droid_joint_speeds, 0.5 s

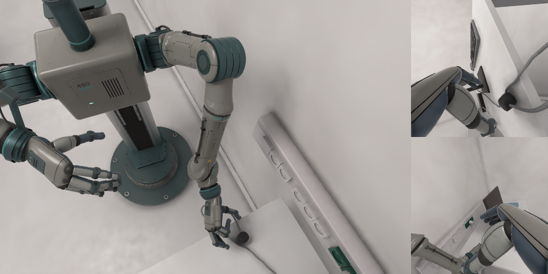R joints 141 63 76 126 102 39 -114, 423 16 1215, -6 83 -55, 97 18 17, 93, tips 15 -10 122, 21 103 119, 4 105 123, -13 105 119, -28 101 98. L joints 132 20 9 117 -12 57 -106, 608 243 831, 61 58 -54, -69 72 -1, 80, tips 15 0 122, 23 -94 122, 6 -95 123, -9 -32 78, -19 -32 71. Torso joints 732. Camera 665 139 1719, -40 14 -91, 32 95 0

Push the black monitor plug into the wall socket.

[0.00, 0.00, 0.00, 0.00, 0.00, 0.00, 0.00, 0.00, 0.000, 0.000, 0.000, 0.000, 0.000, 0.000, 0.000, 0.000, 0.000, 0.000, 0.000, 0.000, 0.000, 0.000, 0.000, -0.23, 0.15, -0.01, -0.15, -0.35, 0.10, 0.17, 0.24, 0.000, -0.008, 0.000, 0.000, 0.010, 0.001, 0.000, 0.010, 0.000, 0.000, 0.000, 0.000, 0.000, 0.000, 0.000, 0.000]
